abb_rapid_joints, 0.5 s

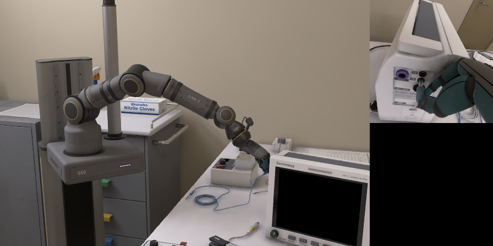R joints -32 57 22 63 -51 24 81, 531 465 203, -5 43 -90, 100 10 -1, 0, tips 12 29 104, 14 48 105, 5 37 54. Torso joints 596. Camera 1774 -449 739, -87 43 -24, 45 89 -1
MoveAbsJ [-31.8,57.3,21.6,63.3,-51.4,24.0,80.9], vmax, fine, tool0;
g_MoveTo 0.4;
Set_thumb [12.2,29.4,104.3];
Set_index [13.7,47.9,105.4];
Set_middle [5.4,36.9,54.3];
Set_torso [595.7];

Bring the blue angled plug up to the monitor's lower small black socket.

MoveAbsJ [-42.8,55.3,1.9,63.4,-20.9,19.3,63.7], vmax, fine, tool0;
Set_thumb [18.3,65.0,83.7];
Set_index [20.3,16.5,85.5];
Set_middle [5.4,37.9,53.3];
Set_torso [594.5];
